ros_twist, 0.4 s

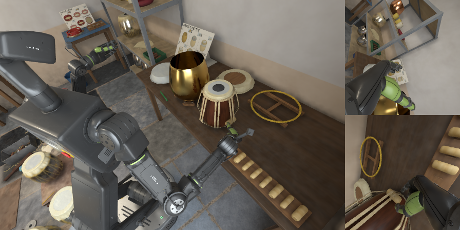R 419 -506 105, 88 42 -22, 8 -58 -81, 22, tips 15 21 124, 15 73 126, 7 44 74, -10 40 66, -21 39 59. L 491 160 490, 65 -75 11, -76 -63 17, 96, tips 15 12 123, 21 -106 124, 4 -106 125, -13 -107 122, -28 -104 102. Base. Camera -114 -544 821, 54 40 -74, 41 -89 -17

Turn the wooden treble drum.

right_twist: {linear: {x: 0.017, y: -0.017, z: 0.020}, angular: {x: -0.78, y: -0.08, z: 0.65}}
right_gripper: {position: 0.022}
right_thumb: {thumb_x: 0.000, thumb_y: 0.000, thumb_z: 0.000}
right_index: {index_x: 0.000, index_y: 0.000, index_z: 0.000}
right_middle: {middle_x: 0.000, middle_y: 0.000, middle_z: 0.000}
right_ring: {ring_x: 0.000, ring_y: 0.000, ring_z: 0.000}
right_little: {little_x: 0.000, little_y: 0.000, little_z: 0.000}
left_twist: {linear: {x: 0.000, y: 0.000, z: 0.000}, angular: {x: 0.00, y: 0.00, z: 0.00}}
left_gripper: {position: 0.096}
left_thumb: {thumb_x: 0.000, thumb_y: 0.000, thumb_z: 0.000}
left_index: {index_x: 0.000, index_y: 0.000, index_z: 0.000}
left_middle: {middle_x: 0.000, middle_y: 0.000, middle_z: 0.000}
left_ring: {ring_x: 0.000, ring_y: 0.000, ring_z: 0.000}
left_little: {little_x: 0.000, little_y: 0.000, little_z: 0.000}
cmd_vel: {linear: {x: 0.000, y: 0.000}, angular: {z: 0.000}}
